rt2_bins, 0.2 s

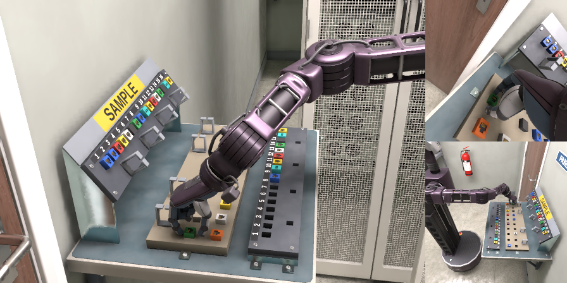R 606 111 32, 0 0 -100, 100 3 0, 16, tips 12 19 104, 13 59 106, 6 37 62, -8 34 55, -18 33 50. Base. Camera 380 789 597, 22 -85 -47, -97 -23 -5

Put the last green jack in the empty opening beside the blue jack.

0 128 128 128 128 128 128 229 128 132 129 129 123 129 128 128 128 128 128 128 128 128 128 128 128 128
